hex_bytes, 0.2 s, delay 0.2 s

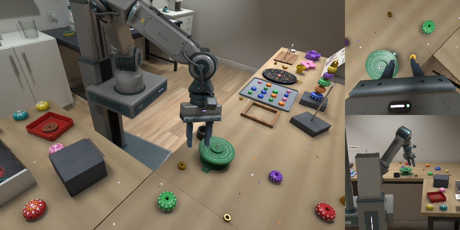R 102 423 432, 3 95 -32, -98 -3 -19, 44. Camera 525, 3 60 80, 100 -6 0

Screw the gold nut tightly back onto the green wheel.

7F88BB91781C6DA7A7990
